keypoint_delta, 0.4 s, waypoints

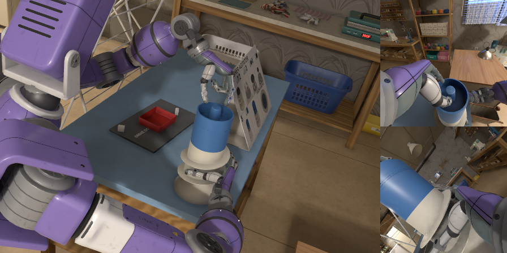R 172 691 950, -61 2 79, 79 -10 61, 96, tips 15 -32 111, 21 125 111, 4 126 112, -13 126 108. L 162 495 973, 6 87 -49, -99 0 -11, 27, tips 15 -18 124, 15 -76 125, 6 -44 74, -10 -40 66. Base. Camera 807, 9 52 85, 98 -17 0

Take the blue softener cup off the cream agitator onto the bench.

R500500500t500504503i500492506m500492506r500493506 L502524486505500501493500500t500498500i500503500m500500501r500500499 B500500500
